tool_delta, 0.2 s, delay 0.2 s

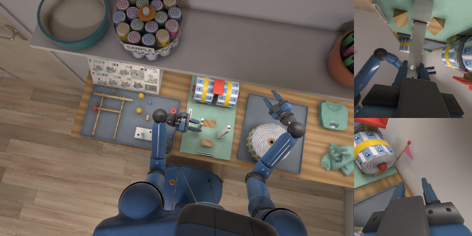R 482 1083 359, -28 43 86, 49 -70 51, 46. L 118 1139 211, 90 40 -16, 18 -1 98, 29. Base. Camera 1312, 0 98 22, 100 0 0

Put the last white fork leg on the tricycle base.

R500500500 L532500514500500500471 B500500500
